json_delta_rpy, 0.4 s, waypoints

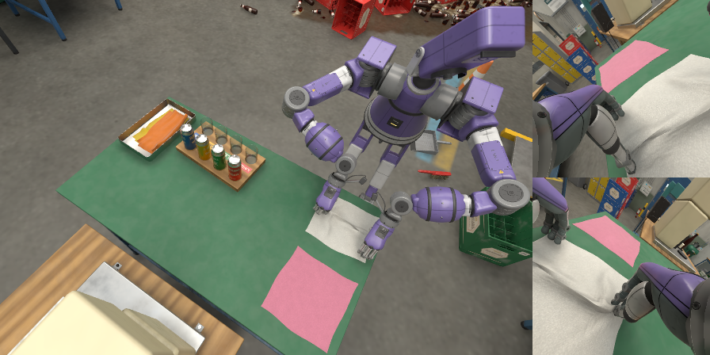R 509 -72 32, 0 0 -100, 100 -1 0, 0, tips 13 34 124, 25 45 124, 3 49 126, -12 47 121. L 540 120 17, 2 0 -100, -100 1 -2, 74, tips 7 11 122, 21 -77 126, 4 -77 125, -12 -78 121. Base. Camera 1068 -64 1035, -48 -24 -85, -53 84 6

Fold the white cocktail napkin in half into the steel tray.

{"right": {"thumb": {"thumb_x": 4.8, "thumb_y": 23.4, "thumb_z": -8.9}, "index": {"index_x": -5.8, "index_y": -9.3, "index_z": -4.8}, "middle": {"middle_x": 1.3, "middle_y": -8.0, "middle_z": -4.1}, "ring": {"ring_x": 0.0, "ring_y": -0.1, "ring_z": 0.0}}, "left": {"position": {"x": 0.2, "y": 0.0, "z": -5.8}, "thumb": {"thumb_x": -0.1, "thumb_y": 0.3, "thumb_z": -0.6}, "index": {"index_x": 0.0, "index_y": -0.1, "index_z": 0.0}, "middle": {"middle_x": 0.0, "middle_y": -0.2, "middle_z": -0.3}, "ring": {"ring_x": -0.1, "ring_y": 0.7, "ring_z": -0.1}}, "base": {"forward": 0.0, "left": -0.1, "turn_left": 0.0}}
